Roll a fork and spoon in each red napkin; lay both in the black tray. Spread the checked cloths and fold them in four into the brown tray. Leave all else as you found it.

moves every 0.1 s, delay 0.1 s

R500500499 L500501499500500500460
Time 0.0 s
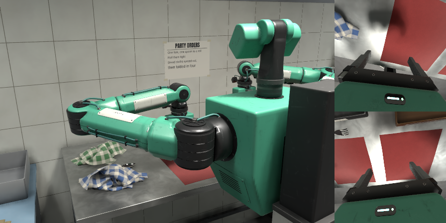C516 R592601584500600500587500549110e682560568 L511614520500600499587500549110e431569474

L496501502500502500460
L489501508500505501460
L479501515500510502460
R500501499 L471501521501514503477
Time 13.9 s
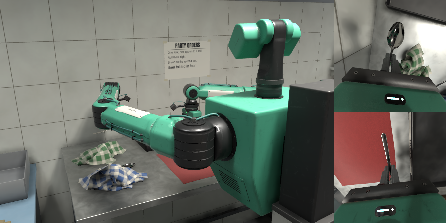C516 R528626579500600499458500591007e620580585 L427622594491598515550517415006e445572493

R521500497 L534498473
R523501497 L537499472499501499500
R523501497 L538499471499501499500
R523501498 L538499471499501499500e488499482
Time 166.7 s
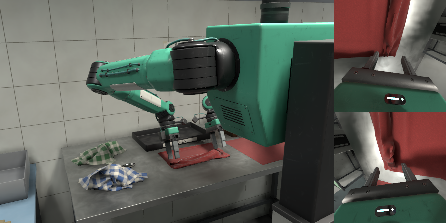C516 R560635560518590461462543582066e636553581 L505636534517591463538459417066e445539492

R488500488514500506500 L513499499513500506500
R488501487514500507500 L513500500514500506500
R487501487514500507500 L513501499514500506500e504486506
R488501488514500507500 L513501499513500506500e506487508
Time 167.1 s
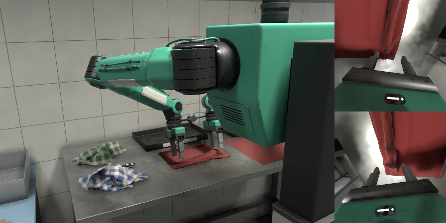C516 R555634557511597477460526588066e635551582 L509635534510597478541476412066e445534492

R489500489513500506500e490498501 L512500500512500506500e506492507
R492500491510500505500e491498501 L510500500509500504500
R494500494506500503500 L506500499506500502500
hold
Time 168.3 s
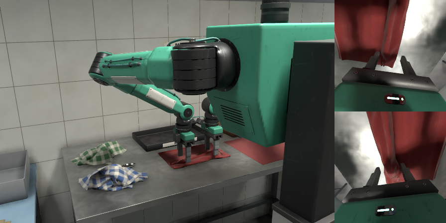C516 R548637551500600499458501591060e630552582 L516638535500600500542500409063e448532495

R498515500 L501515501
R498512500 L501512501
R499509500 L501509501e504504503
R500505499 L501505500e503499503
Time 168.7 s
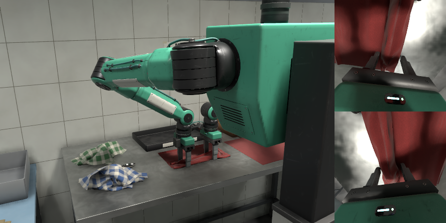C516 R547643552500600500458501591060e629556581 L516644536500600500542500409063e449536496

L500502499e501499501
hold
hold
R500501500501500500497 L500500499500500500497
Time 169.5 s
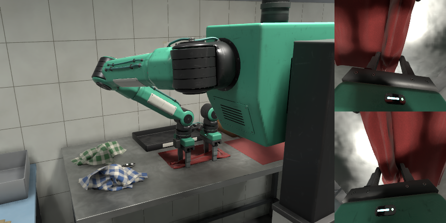C516 R547644552501600500458500591057e628556580 L516644536500600500542500409058e450536497

R501500499500500500497 L501501499
L501501499500500500497
R500501499500500500497
L500500499501500501497
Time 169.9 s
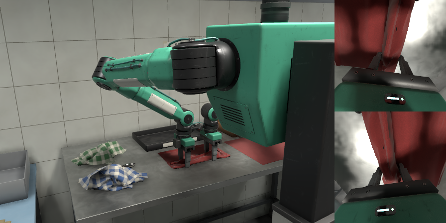C516 R547644552500600500458500591048e629556580 L516644536500600500542499409052e450536497

R500501499500500500497
L500501499500500500497
R500500500500500500497
L500501499500500500497
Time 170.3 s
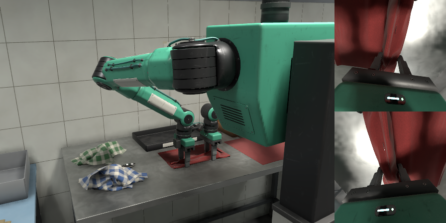C516 R547644552500600500458500591042e628556580 L516644536500600500542500409046e450536497

R500500499500500500497
R501501499 L501500499500500500497
R501501499500500500497
L500500500500500500497
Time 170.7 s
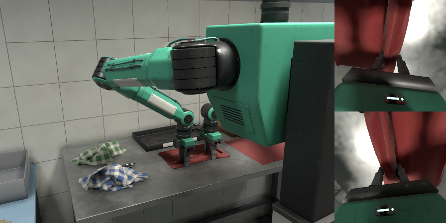C516 R547644552500600500458500591036e628556580 L516644536500600500542500409040e450536497

R500500499500500500497
L500501499500500500497
R500500499500500500497
L500501499500500500497
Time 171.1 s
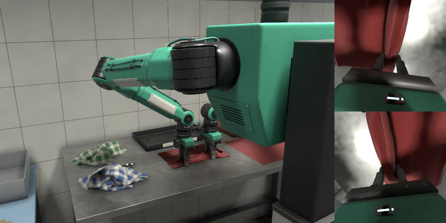C516 R547644552500600500458500591030e629556580 L516644536500600500542500409034e450536497

R500501499500500500497
L500500499500500500497
R500501499500501500497
L501501499500500500497
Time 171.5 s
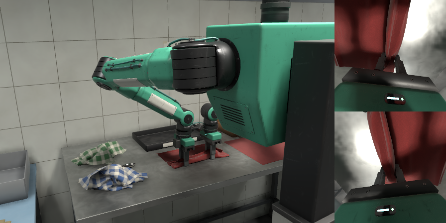C516 R547644552500600500458500591026e628556580 L516644536500600500542500409028e450536497

R501501499501500500497
L500501499501500500497
R501501499500500500497
L500500499500500500497
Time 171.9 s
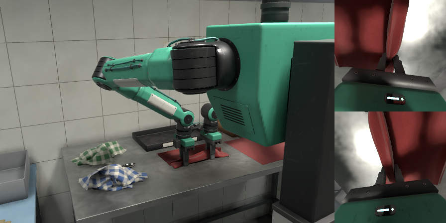C516 R547644552500600500458500591020e628556580 L516644536500600500542500409022e450537497

R500501500500500500497
L501500500500500500497
L501501499
L500501499500500500497
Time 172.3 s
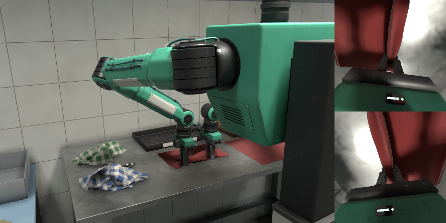C516 R547644552500600500458500591019e629556580 L516644536500600500542500409016e450536497

hold
L500501499500500500497
hold
L501501499500500500497
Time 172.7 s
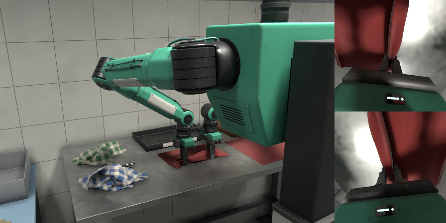C516 R547644552500600500458500591019e628556580 L516644536500600500542500409011e450536497

hold
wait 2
L500500499
L500500500
L500501500
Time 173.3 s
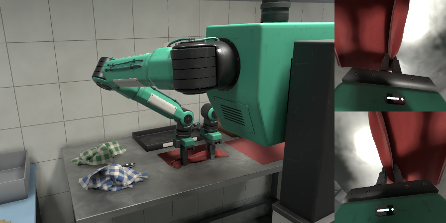C516 R547644552500600500458500591019e629556580 L515644536500600500542500409009e450536497

R500501500 L500501500
L500501500
L500501500
R499501500 L500501500
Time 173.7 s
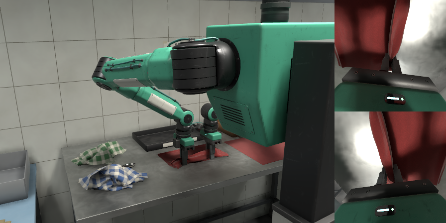C516 R547644552500600500458500591019e629556580 L515644537500600500542500409009e450536497

hold
hold
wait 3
R500497500494499497497 L500497499494499498497
R500493500489498494497 L500492499489499495500
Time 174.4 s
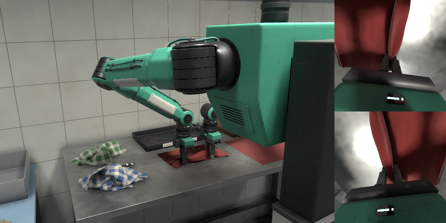C516 R547644552500600500458500591019e628556580 L515644537500600500542500409009e450536497

R500491501487499494497 L500490499486500493500
R500491500487501494497 L501491499486500493500
R500492500487501493497 L501491498486500493500
R500493500487501493497e491499500 L501492498486501493500
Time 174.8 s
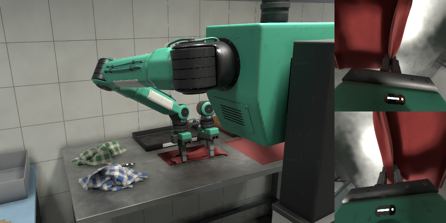C516 R547641552508598484457517589018e627555581 L515641537507599485543483411007e450537496

R500494499486501493497e491500500 L500494498486501493500
R500494500486501494497 L500496498486501493500
R500496500486501494497 L501497498486501493500
R500498500487500493497 L501498498486501493500e511512507
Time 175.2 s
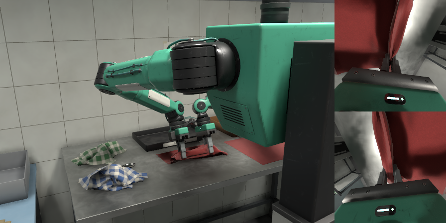C516 R547638552517592465460539583017e623556581 L515638537517592465541462417007e451541497

R499500499487500493497 L501500498486501493500
R499500500487501493497 L501502498486501493500
R500502500487501493497 L501504498486501493500
R500503500487501493497 L501504498486501493500
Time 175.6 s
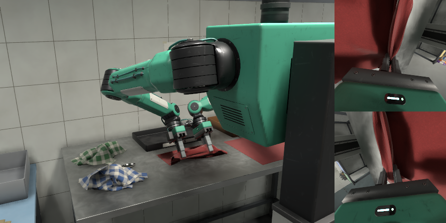C516 R547637552526579445465561571017e618560579 L515637537526580446535440428007e456547499

R499504499487501493497 L501506498486500493500
R499505499487501493497 L500508498486500493500
R500506499487501493497 L501509499486501493500
R500506499489501494497 L501508499487501494500
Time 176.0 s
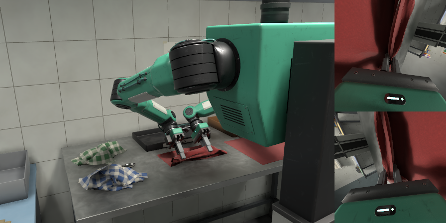C516 R547638552533565432471576559016e611565575 L515639537533566433529425441007e464557502

R500504499493501496497e487505494 L501505499492500496500
R500502499498500498497
R500501499501500500497
R500501499501501500497
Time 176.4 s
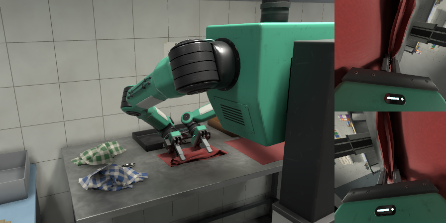C516 R547640552537552423477585547015e606568573 L515642537537553424524415452007e471563504

R500501500501501499497
R500501500501500499497
hold
R500501499501501500497
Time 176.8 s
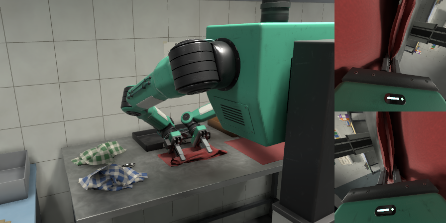C516 R547640552537553423477585547015e606568573 L515642537537553424524416452006e471563504

R500501500500501500497
R500501500500501500497
R500500499501501499511 L500500498500501500511
R501499499 L501499498
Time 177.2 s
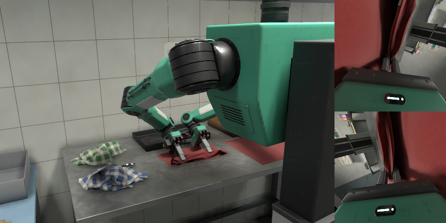C516 R547640552536552423476585547015e606569573 L515642537537554424524416452007e471563504

R499499501501500500500 L499501500
R497498506502500501500 L497501505502500501500
R494497510504500502500 L494499510504500502500e502492505
R493496514507500503500 L493497513507500503500
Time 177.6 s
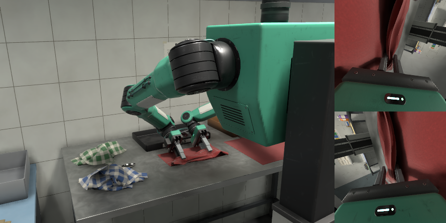C516 R547639553536553424477585548026e606568573 L515640538536553423523415452017e471562504

R493494515509500504500 L493494515509500504500
R494491513510500505500 L493491514511500505500
R495491510510500505500 L494490511510500505500
R497494505507500503500 L497494505506500503500
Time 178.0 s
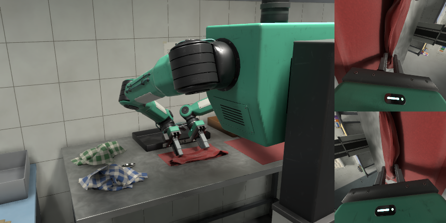C516 R543636560533565431472576558026e607563576 L512638545532565431528424441018e468556505

R499499501502500501500
hold
hold
R501500498
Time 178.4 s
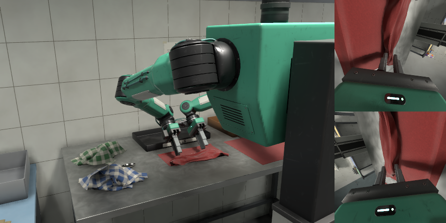C516 R542635561531569435470572563026e608561577 L511636546530569435530428437018e466553505

hold
R501500499501500501534 L501500498501500501540
R501500498504500502500 L501499498504500502540
R502499497507500504500 L501498497507500503536
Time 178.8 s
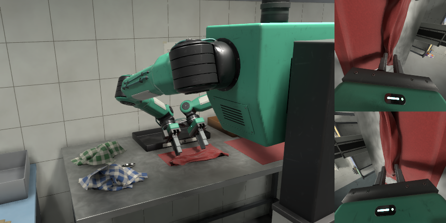C516 R543635561531570435470572563030e609561577 L511636546530570435530428437024e466553505

R503497496510500505500e515487507 L501496495511500505500e482481493
R503497495513500506500e516485508 L502495494513500506500e480476492
R503496495514500507500e518486507 L501495494514499507500
R503497495514500507500e517488506 L502495494514499507500
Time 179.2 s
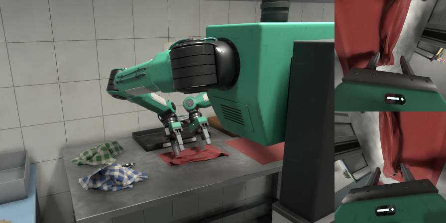C516 R543634560527579444466562571060e615556580 L511635545526579444534438429060e459546502

R504497495514500507500 L502495494514500506500
R504498495513500507500 L502497494513500506500
R503500495513500506500 L502499494513500506500
R503501495513500506500 L502500494514500507500
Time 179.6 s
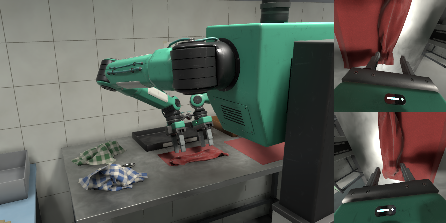C516 R544632558518591462460542582060e623551582 L512633543518591462539458418060e452537498

R504501494514500507500 L502500493514500507500
R504501494514500507500 L503500493513500506500e496482498
R504501494513500507500 L503501493513500506500
R504500495512500506500e505494501 L502500494512500506500
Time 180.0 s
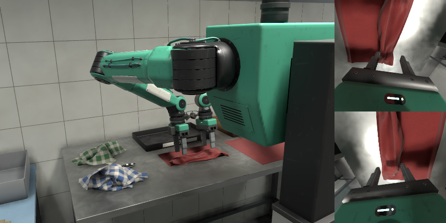C516 R546632556508599485457517589060e627549583 L513633540507598484543483411060e449530496

R503500496510500505500 L502500495510500505500
R502500497507500503500 L501500496507500503500
R501501498
hold
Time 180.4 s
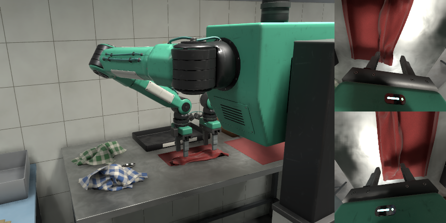C516 R547632554500600499457501590060e629547583 L513632538500600499543499410060e448526496

R500501499500500500500
hold
R501501501500500500466 L499501501500500500466
R501501508 L495501505
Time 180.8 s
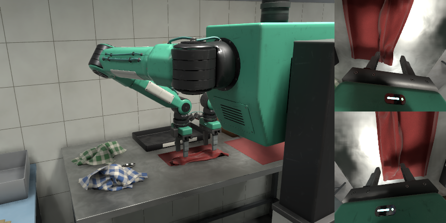C516 R547632554500600500457500590060e629547583 L513632538500600500543500410060e448525496

R501502516 L490502510
R501503524 L485503516
R501504529 L481504520
R501504531 L480504521
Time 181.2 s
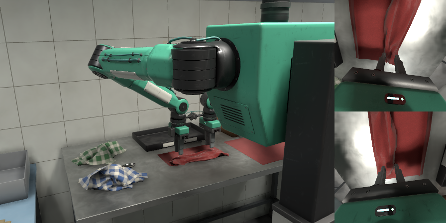C516 R547632559500600500457500590026e631547583 L510633541500600500543500410026e448526496

R502503531 L480504521e501502501
R502503531e504495501 L480504522
R502504531e502495501 L481503522
R501504531 L480503521
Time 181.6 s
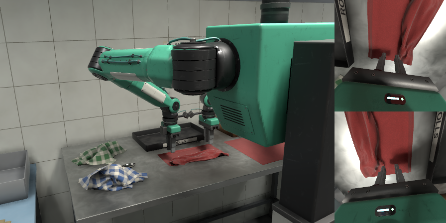C516 R548634575500600500457500590026e634546583 L500635552500600499543499410026e448528496

R501503528 L482504519
R501502522 L486503515
R501502514 L491502510501500501500
R500501506
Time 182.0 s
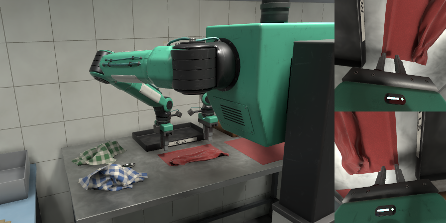C516 R549635587501600500457500590026e634545583 L493636561500600499543499410026e448531496

L499500500
L500500499
hold
R501501499 L500501499
R501503499 L500503499
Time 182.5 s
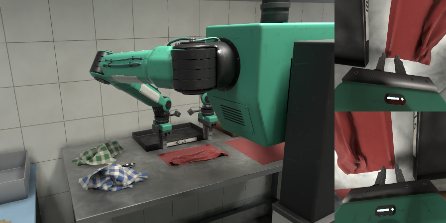C516 R549635589500600500457500590026e634545583 L492636562500600500543500410026e449531496

R500506499 L500506499
R499509500 L500509500
R499510500 L500511500
R500511500 L500511499
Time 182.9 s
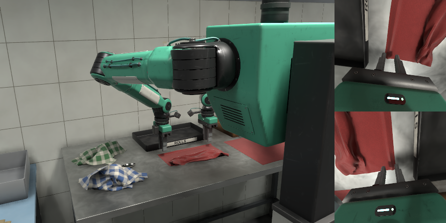C516 R549637589500600500457500590026e633546583 L491638562500600500543500410026e449533496

R500511500 L499511499
R500511500 L499510499e503505502
R500510500 L500510499e503504502
R500508500 L500508500e503504502
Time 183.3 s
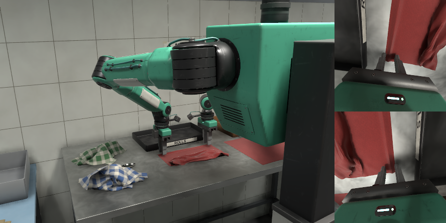C516 R549642590501600500457500590026e632549582 L491643562500600500543500410026e450535497

R500505499 L500506499
R500502499
hold
hold
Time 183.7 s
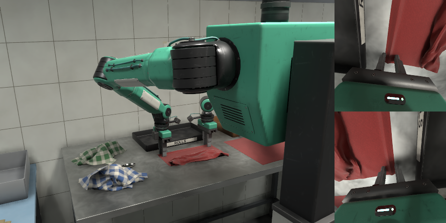C516 R549644590500600500457500590026e632550582 L491644563500600500543500410026e451536497

R500502499500500500497 L500502499500500500497
hold
R500502499500500500497
L500502499500500500497
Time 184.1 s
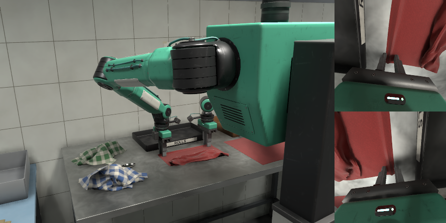C516 R548644590500600500457500590023e632550582 L491644563500600500543500410023e451536497

R501502499499500500497
L500502499500500500497
R501502499500500500497
L500502498500500500497
